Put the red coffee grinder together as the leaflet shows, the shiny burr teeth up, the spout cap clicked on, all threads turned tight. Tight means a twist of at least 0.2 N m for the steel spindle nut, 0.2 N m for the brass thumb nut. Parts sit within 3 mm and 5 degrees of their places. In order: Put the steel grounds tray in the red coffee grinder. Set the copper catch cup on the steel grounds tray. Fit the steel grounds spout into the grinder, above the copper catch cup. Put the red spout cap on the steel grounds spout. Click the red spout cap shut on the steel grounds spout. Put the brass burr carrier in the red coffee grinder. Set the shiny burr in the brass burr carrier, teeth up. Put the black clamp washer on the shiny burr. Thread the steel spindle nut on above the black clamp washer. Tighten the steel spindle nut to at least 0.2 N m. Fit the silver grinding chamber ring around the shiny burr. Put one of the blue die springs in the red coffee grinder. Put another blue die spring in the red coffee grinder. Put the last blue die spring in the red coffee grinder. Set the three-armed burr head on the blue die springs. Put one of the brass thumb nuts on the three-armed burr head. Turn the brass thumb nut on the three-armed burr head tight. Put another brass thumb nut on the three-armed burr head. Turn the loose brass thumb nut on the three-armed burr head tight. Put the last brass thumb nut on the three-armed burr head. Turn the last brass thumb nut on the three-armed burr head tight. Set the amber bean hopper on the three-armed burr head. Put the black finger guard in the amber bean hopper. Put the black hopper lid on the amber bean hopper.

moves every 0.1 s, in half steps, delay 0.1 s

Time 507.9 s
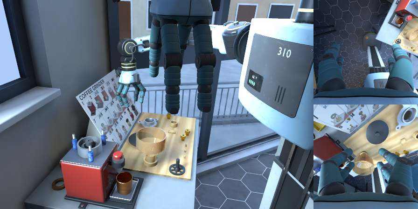C524 R478595471506599491571502571057t519463631i519536631m481536631r481464631e544529500 L508525327500600500482500598112t519566631i519434631m481434631r481566631e561484273

R554520630507486505500
R553532626507486505500
R552548620507486505500
R549564613507486505500e534494506
R544584599507486505500
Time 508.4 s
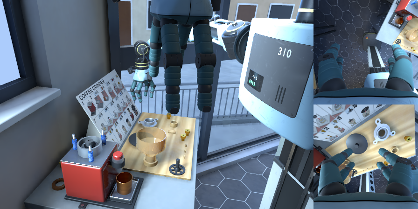C524 R489602498503600496563501578057t519463631i519536631m481536631r481464631e559522504 L508525327500600500482500598112t519566631i519434631m481434631r481566631e561484273

R537602582507486507500
R529616564505488505500
R521624543505490505500
R513616524
R508596511
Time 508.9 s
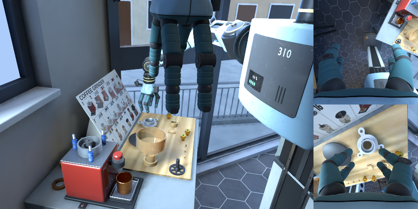C524 R495625514501600499555501583057t519463631i519536631m481536631r481464631e557525504 L508525327500600500482500598112t519566631i519434631m481434631r481566631e561484273

R505566503
hold
R501512496
hold
hold
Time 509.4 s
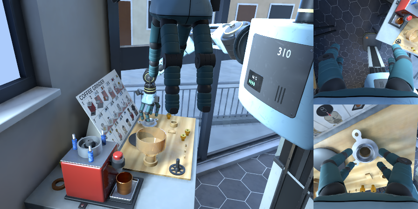C524 R495636515500600500555500584057t519463631i519536631m481536631r481464631e552530502 L508525327500600500482500598112t519566631i519434631m481434631r481566631e561484273

hold
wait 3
R501498496
hold
hold
hold
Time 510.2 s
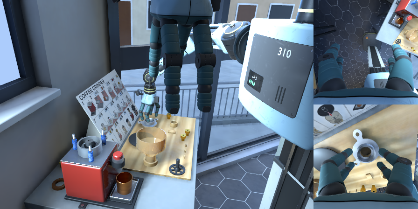C524 R495636514500600500555500584057t519463631i519536631m481536631r481464631e551530502 L508525327500600500482500598112t519566631i519434631m481434631r481566631e561484273

hold
R502510498
R504524497
R504532497
R504532499
R504522499
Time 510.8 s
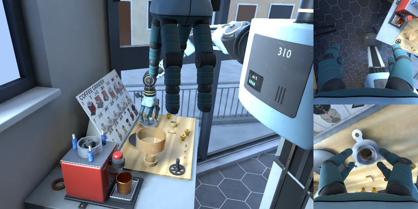C524 R495640514500600500555500584057t519463631i519536631m481536631r481464631e550532502 L508525327500600500482500598112t519566631i519434631m481434631r481566631e561484273

hold
R502502498
Rt500506500i500494500m500494500r500506500
Rt500512500i500488500m500488500r500512500
Rt500512500i500488500m500488500r500512500
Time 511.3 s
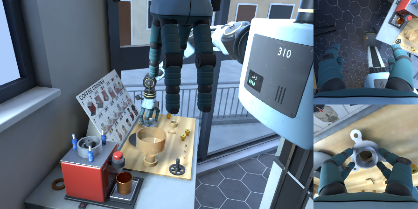C524 R495642514500600500555500584051t519466631i519534631m481534631r481466631e548534501 L508525327500600500482500598112t519566631i519434631m481434631r481566631e561484273

Rt500503499i500495499m500495499r500505499
Rt500512496i500481494m500481494r500518494
Rt500524490i500464484m500464484r500535484
R502494500t500528489i500460480m500460480r500539480
R502484498t500521493i500468487m500468487r500531488
R502472498t499520493m500468486
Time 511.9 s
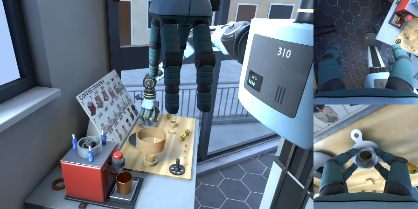C524 R495643514500600500555500584035t519475630i519526630m481526630r481475630e548534501 L508525327500600500482500598112t519566631i519434631m481434631r481566631e561484273

R502466498
R504468499r500530487
R504476499t499521493i500466485m500465485r500532486
Rt499524491i500462481m500461481r500536482
Rt500527488i500458477m500458477r500540478
